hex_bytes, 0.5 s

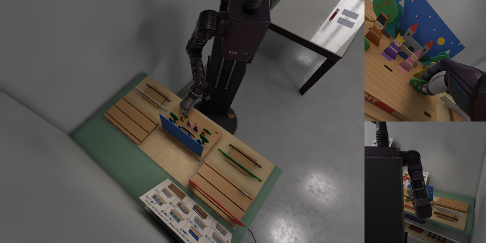R 16 1036 537, -20 96 -21, -62 -29 -73, 0, tips 12 32 104, 19 44 105, 5 45 105, -9 36 47, -18 35 43. Base. Camera 1953, 0 90 43, 100 0 0

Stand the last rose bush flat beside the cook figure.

7FD7FA823800800800FFF7F28017FA80680480E8027F47FA800800800800800800800800800
